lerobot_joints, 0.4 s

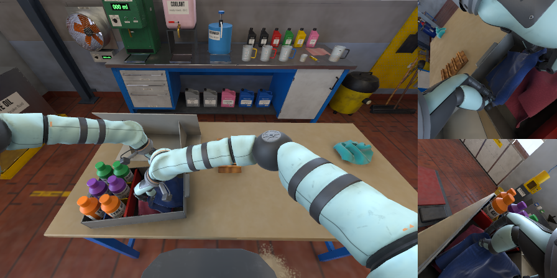R joints 81 2 -91 74 96 -45 3, 323 210 947, 0 -7 -100, -10 99 -7, 0, tips 14 35 104, 17 48 105, 1 45 104. L joints 80 58 -104 93 119 -49 -31, 445 220 947, -3 33 -94, -9 94 33, 0, tips 12 -46 100, 19 -44 106, 4 -34 99. Torso joints 370. Base. Head 0 45. Camera 87 3 1503, 69 0 -72, 0 -100 0
{"right_j1.pos": 80.7, "right_j2.pos": 1.6, "right_j3.pos": -90.8, "right_j4.pos": 74.0, "right_j5.pos": 96.5, "right_j6.pos": -45.2, "right_j7.pos": 3.2, "right_grip.pos": 0, "right_thumb_x.pos": 13.6, "right_thumb_y.pos": 34.6, "right_thumb_z.pos": 103.6, "right_index_x.pos": 16.9, "right_index_y.pos": 47.8, "right_index_z.pos": 105.1, "right_middle_x.pos": 0.6, "right_middle_y.pos": 45.4, "right_middle_z.pos": 104.2, "left_j1.pos": 80.4, "left_j2.pos": 58.1, "left_j3.pos": -103.9, "left_j4.pos": 93.5, "left_j5.pos": 119.1, "left_j6.pos": -48.9, "left_j7.pos": -31.1, "left_grip.pos": 0, "left_thumb_x.pos": 11.6, "left_thumb_y.pos": -46.4, "left_thumb_z.pos": 100.2, "left_index_x.pos": 19.3, "left_index_y.pos": -43.9, "left_index_z.pos": 106.0, "left_middle_x.pos": 4.1, "left_middle_y.pos": -34.0, "left_middle_z.pos": 99.4, "t1.pos": 370.5, "forward.pos": 0.0, "left.pos": 0.0, "turn_left.pos": 0.0, "pan.pos": 0.1, "tilt.pos": 45.0}

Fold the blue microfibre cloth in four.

{"right_j1.pos": 80.2, "right_j2.pos": 0.4, "right_j3.pos": -91.1, "right_j4.pos": 72.3, "right_j5.pos": 96.1, "right_j6.pos": -44.9, "right_j7.pos": 2.7, "right_grip.pos": 0, "right_thumb_x.pos": 17.8, "right_thumb_y.pos": 67.6, "right_thumb_z.pos": 83.2, "right_index_x.pos": 16.0, "right_index_y.pos": 24.6, "right_index_z.pos": 92.7, "right_middle_x.pos": 3.9, "right_middle_y.pos": 35.5, "right_middle_z.pos": 98.8, "left_j1.pos": 79.9, "left_j2.pos": 57.5, "left_j3.pos": -104.5, "left_j4.pos": 92.6, "left_j5.pos": 118.5, "left_j6.pos": -48.6, "left_j7.pos": -31.1, "left_grip.pos": 0, "left_thumb_x.pos": 17.9, "left_thumb_y.pos": -69.8, "left_thumb_z.pos": 83.4, "left_index_x.pos": 14.6, "left_index_y.pos": -17.9, "left_index_z.pos": 91.1, "left_middle_x.pos": 4.4, "left_middle_y.pos": -31.8, "left_middle_z.pos": 98.7, "t1.pos": 373.2, "forward.pos": 0.0, "left.pos": -0.1, "turn_left.pos": 0.0, "pan.pos": 0.1, "tilt.pos": 45.0}
